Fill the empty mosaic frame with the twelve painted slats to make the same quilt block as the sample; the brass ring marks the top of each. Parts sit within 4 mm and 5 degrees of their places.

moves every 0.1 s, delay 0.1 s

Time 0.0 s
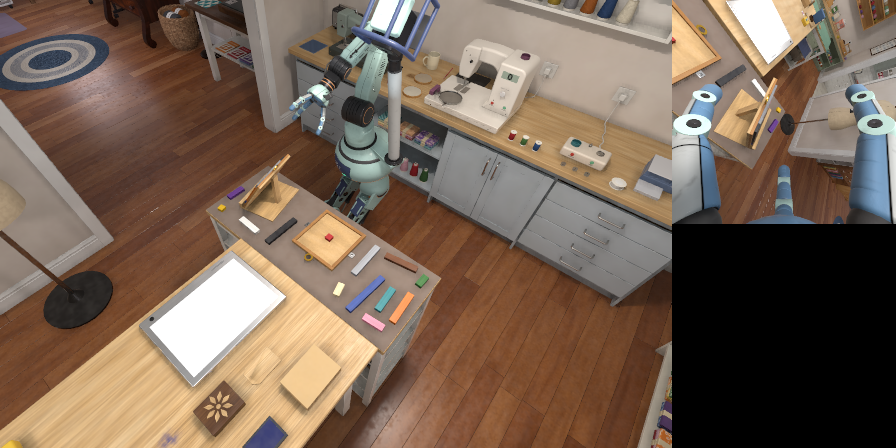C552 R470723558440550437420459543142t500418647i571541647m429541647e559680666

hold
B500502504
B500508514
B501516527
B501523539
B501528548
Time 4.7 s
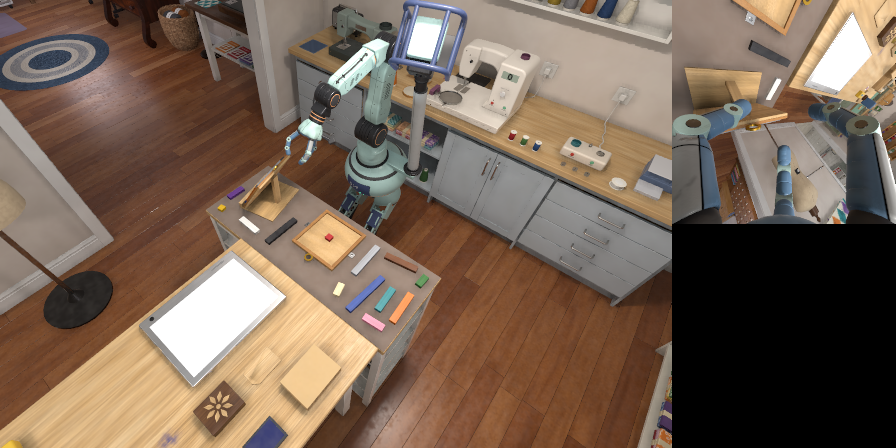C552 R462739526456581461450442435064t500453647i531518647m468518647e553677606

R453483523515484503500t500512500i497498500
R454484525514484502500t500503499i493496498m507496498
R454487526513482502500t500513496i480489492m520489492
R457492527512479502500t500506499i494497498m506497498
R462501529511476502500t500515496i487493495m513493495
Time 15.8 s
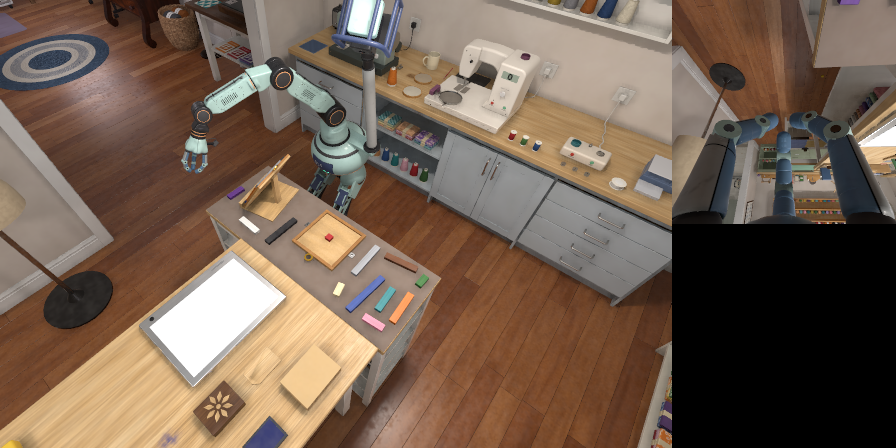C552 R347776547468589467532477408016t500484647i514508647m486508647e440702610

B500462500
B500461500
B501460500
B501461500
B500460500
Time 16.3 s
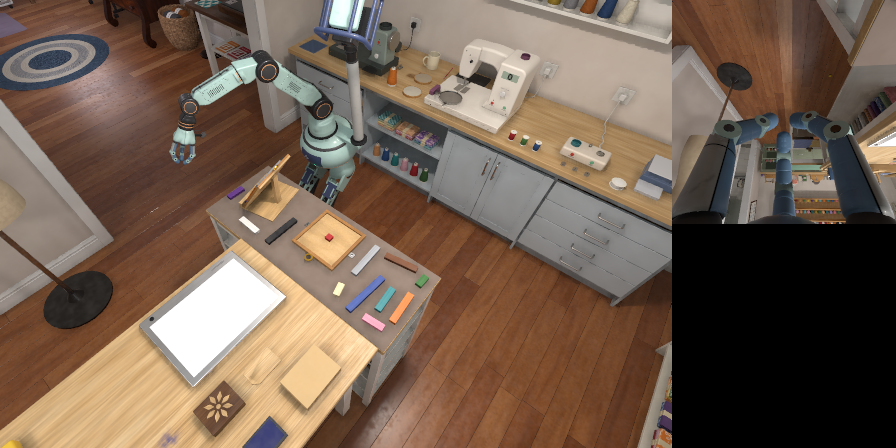C552 R330776561468589467532477408016t500484647i514508647m486508647e424702624

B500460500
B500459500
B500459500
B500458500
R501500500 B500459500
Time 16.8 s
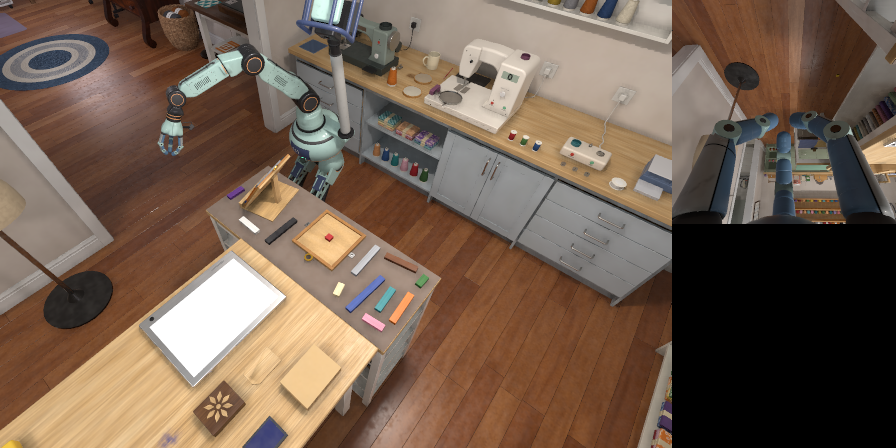C552 R314776575468589467532477408016t500484647i514508647m486508647e407702639

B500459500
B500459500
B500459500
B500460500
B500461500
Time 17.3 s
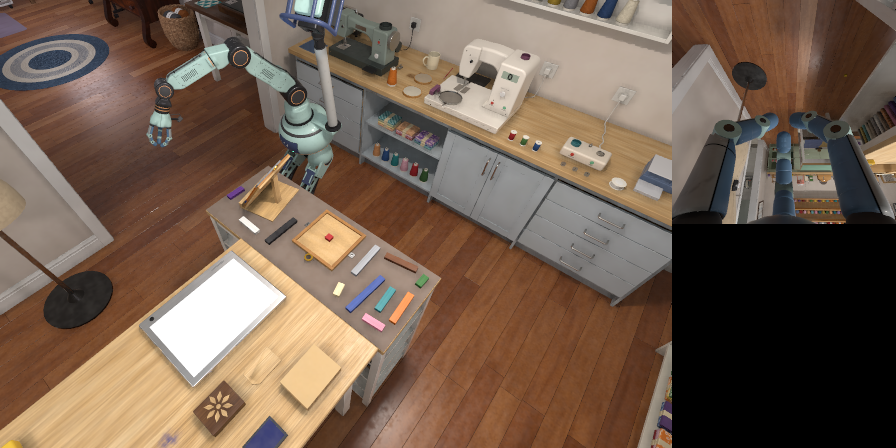C552 R298776588468589467532477408016t500484647i514508647m486508647e393702651

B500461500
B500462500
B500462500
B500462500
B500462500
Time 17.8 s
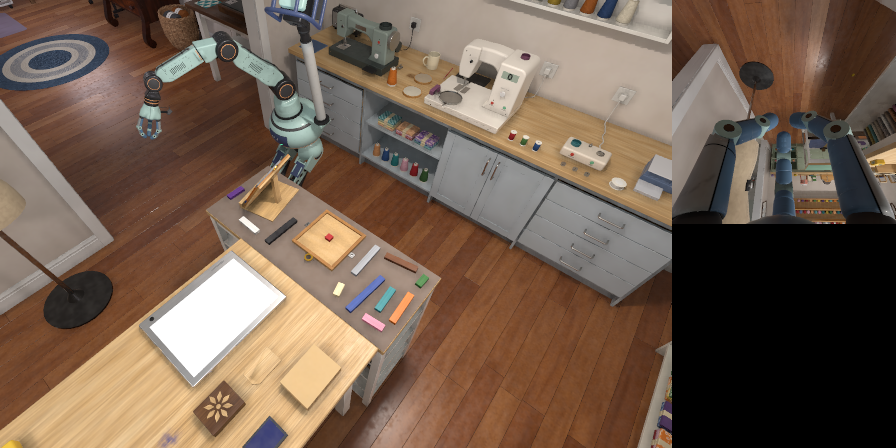C552 R281776603468589467532477408016t500484647i514508647m486508647e374702667

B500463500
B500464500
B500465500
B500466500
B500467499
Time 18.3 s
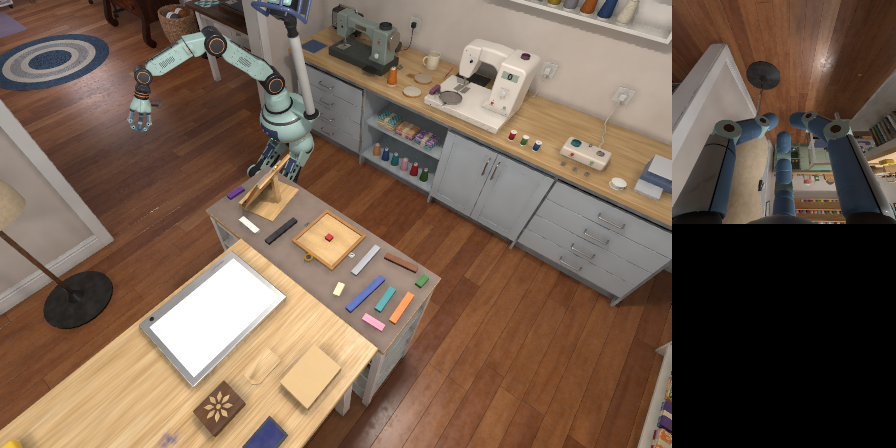C552 R266776616468589467532477408016t500484647i514508647m486508647e360702680

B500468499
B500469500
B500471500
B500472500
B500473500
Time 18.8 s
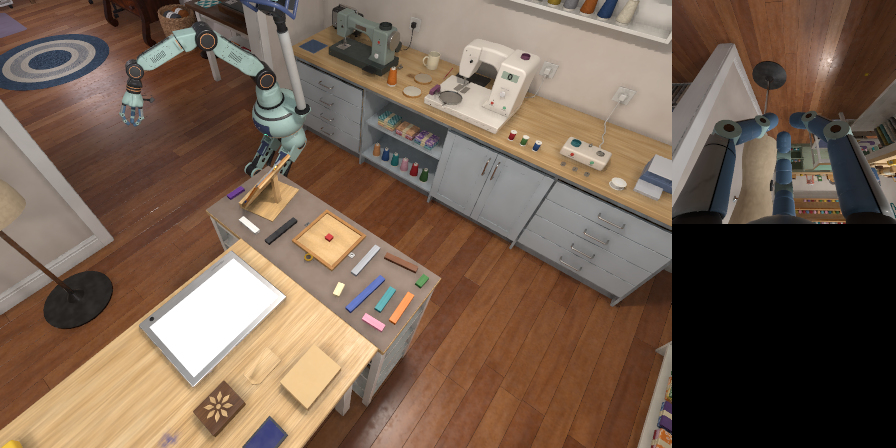C552 R253776627468589467532477408016t500484647i514508647m486508647e347702691

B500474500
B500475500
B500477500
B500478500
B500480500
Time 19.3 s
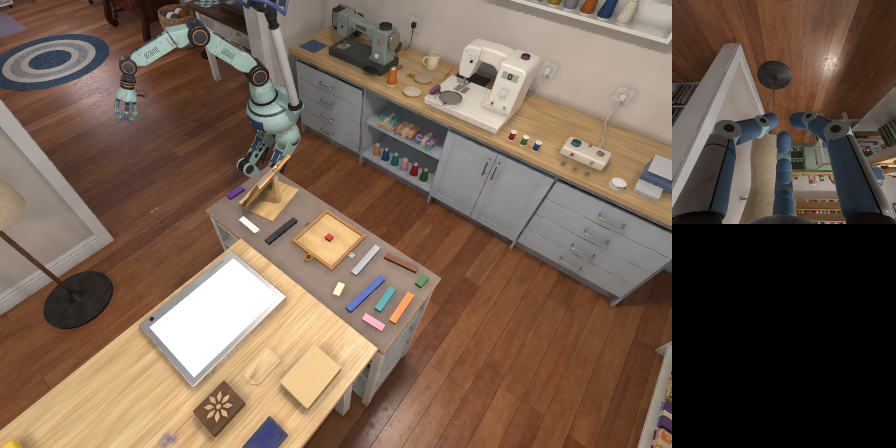C552 R244776635468589467532477408016t500484647i514508647m486508647e339702698

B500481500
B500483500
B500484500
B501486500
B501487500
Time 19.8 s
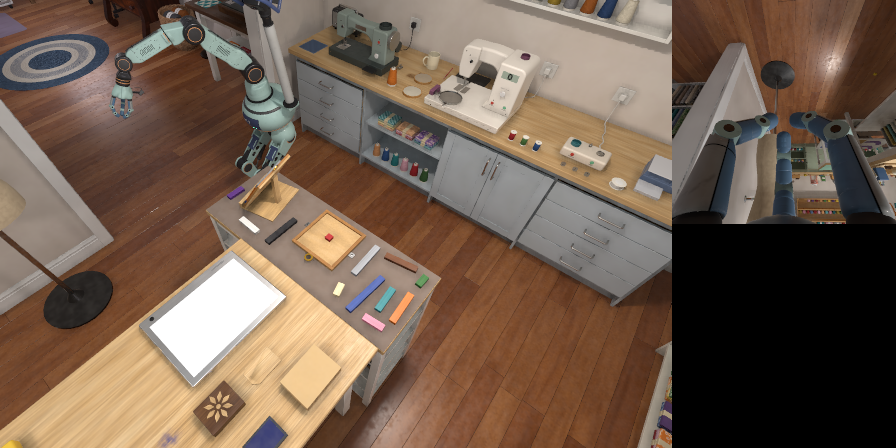C552 R236776642468589467532477408016t500484647i514508647m486508647e330702705

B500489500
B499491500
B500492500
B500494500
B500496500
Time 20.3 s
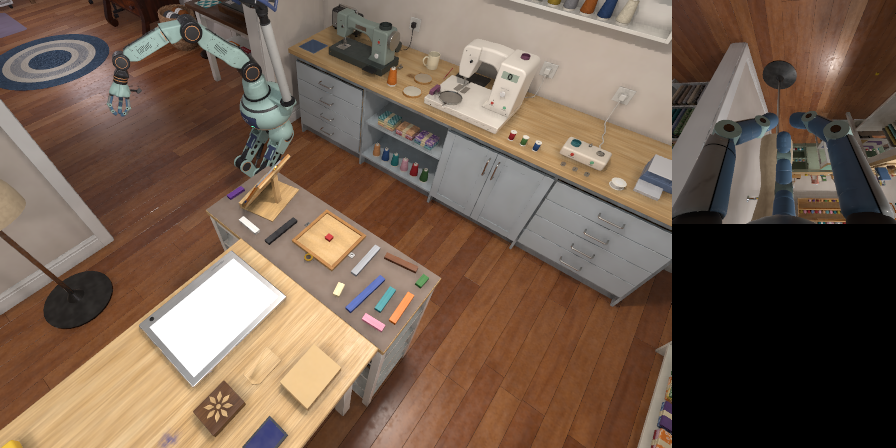C552 R233776645468589467532477408016t500484647i514508647m486508647e327702708

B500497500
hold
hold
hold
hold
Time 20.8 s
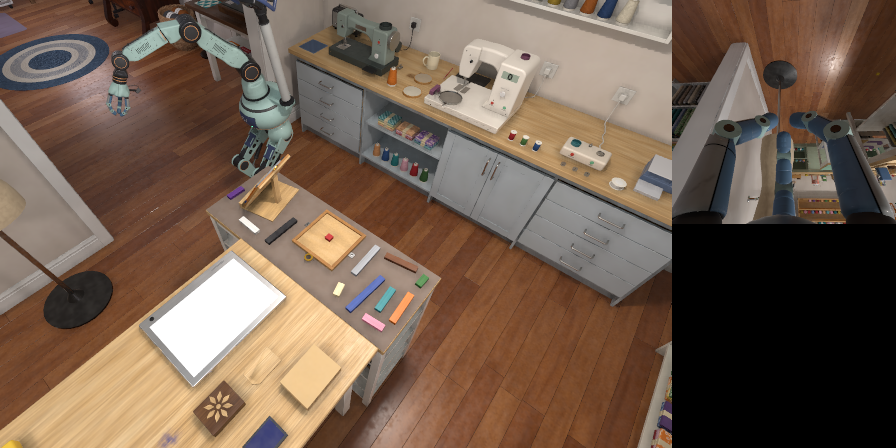C552 R232776646468589467532477408016t500484647i514508647m486508647e326702709

R500501500
R498508498
R497519495500501500500
R495533492501501500500
R495548490501501500500
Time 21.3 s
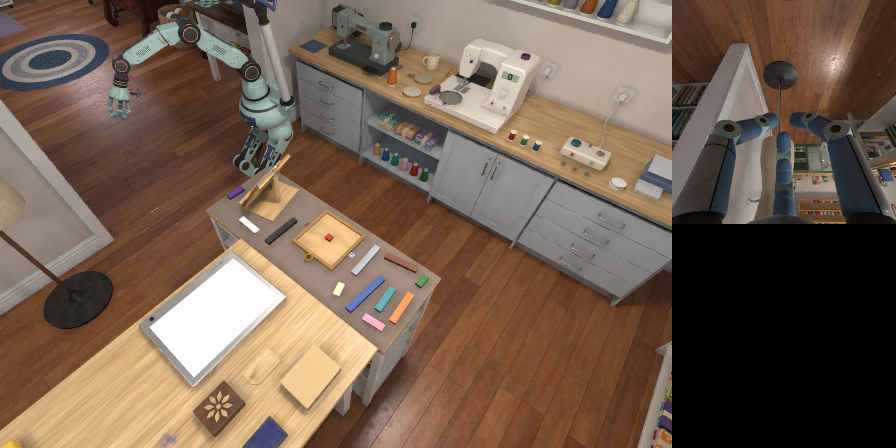C552 R231784644468589468531478408017t500484647i514508647m486508647e323705707

R495561488501502500500
R497572487501502500500
R501584486502502500500
R508595486502502500500
R515601489
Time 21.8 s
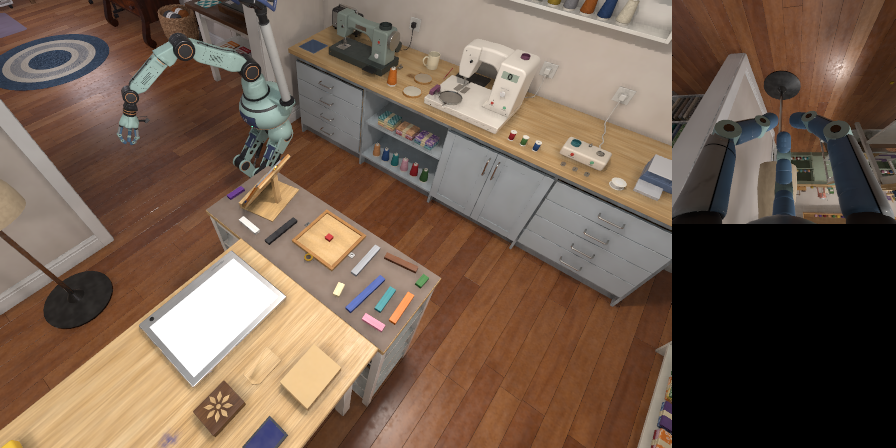C552 R231826637468590472528481406017t500484647i514508647m485508647e313724696

R523609492501500501500
R531611496502500501500
R540612500
R546606505500499500500
R553602511500498500500
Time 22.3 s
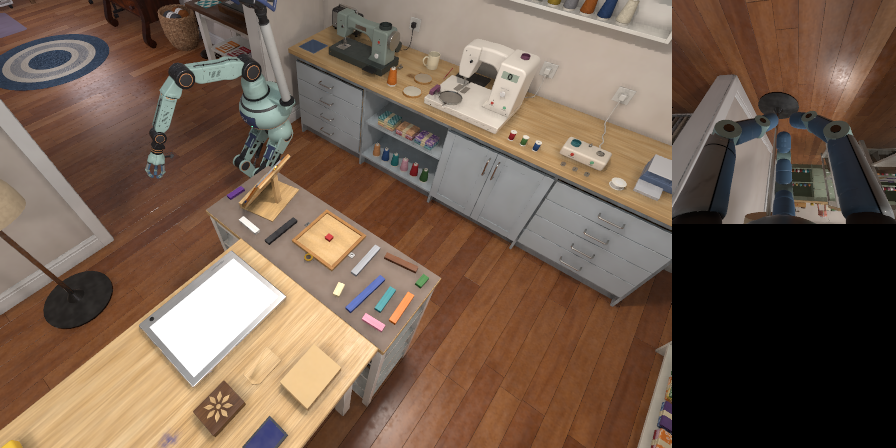C552 R249885636468591474528483406017t500484647i514508647m485508647e308757684

R558595516500498500500
R561587520499497500500
R562579523499497499500
R558567524499498499500
R555558526499498499500
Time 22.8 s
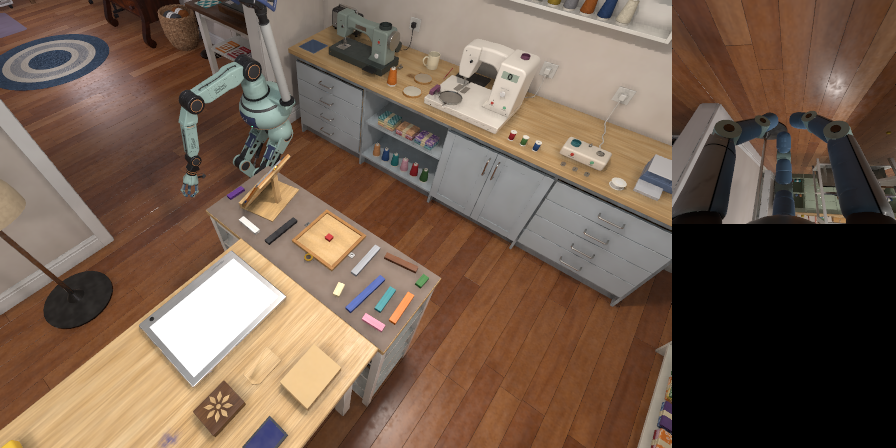C552 R281930647470591472532482407017t500484647i514508647m485508647e314788678

R550547525499498499500
R541536521499498499500
R533527518499498499500
R523518514499499499500
R513510508
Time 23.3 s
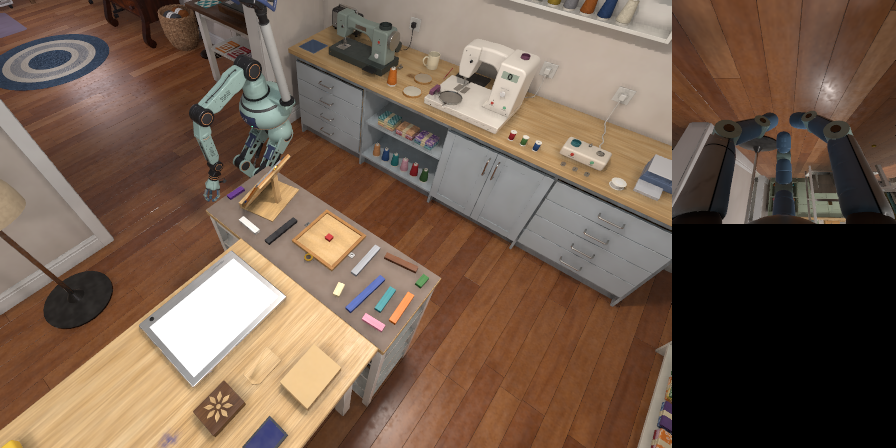C552 R302948658472591470535480408017t500484647i514508647m485508647e321804678

hold
R501501500
R500500500
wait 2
B502499501
B505498503
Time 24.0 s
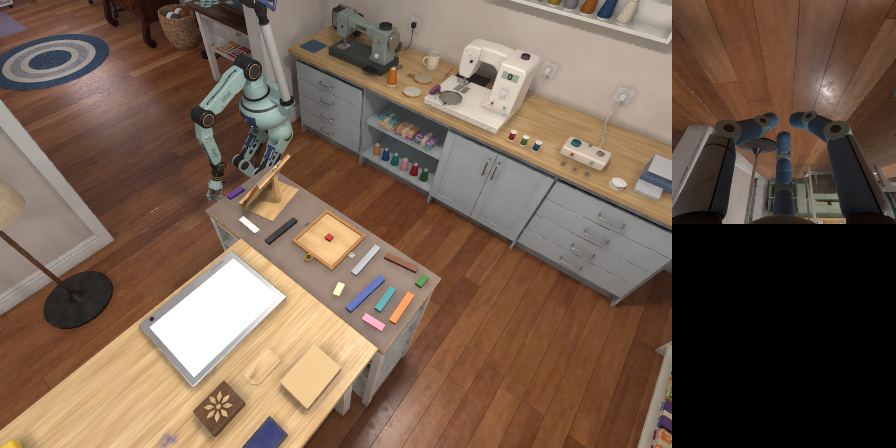C552 R303949658473591469535480409017t500484647i514508647m485508647e321805678

B509497505
B513496507
B516495508
B519494510
B523492513
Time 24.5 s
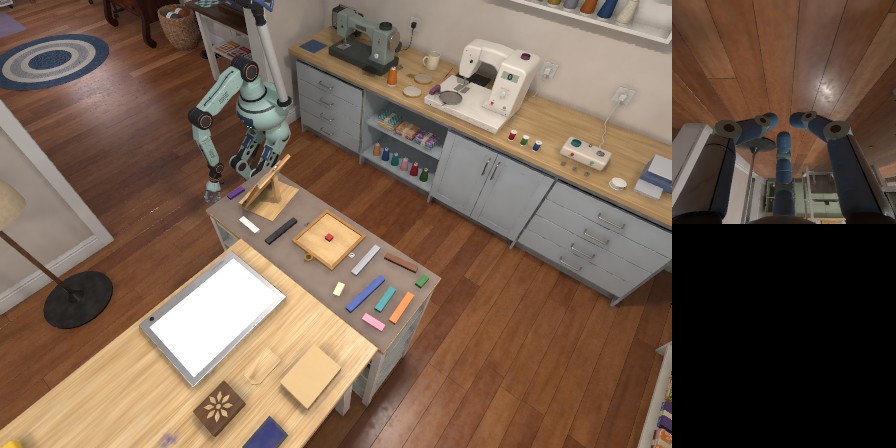C552 R300949654473591469537480409017t500484647i514508647m485508647e317805675

B526491515
B529491516
B534490518
B537488520
B540487522
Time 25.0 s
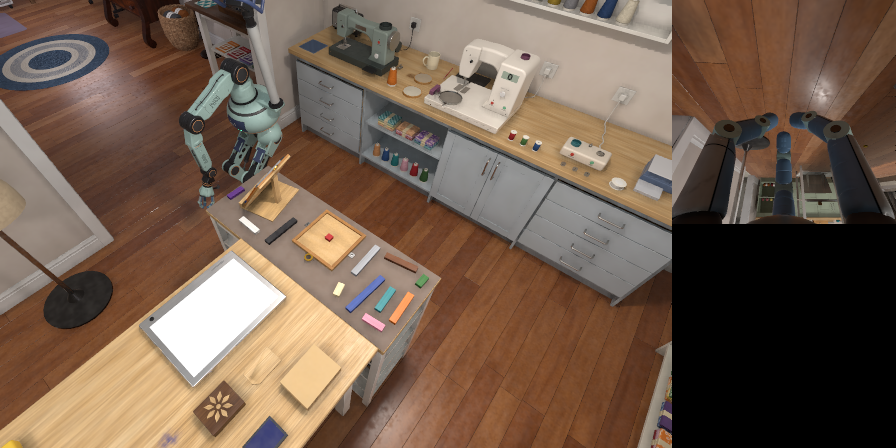C552 R292949642475591467542480412017t500484647i514508647m485508647e308805663

B542487523
B545486525
B548485527
B551484528
B554483529
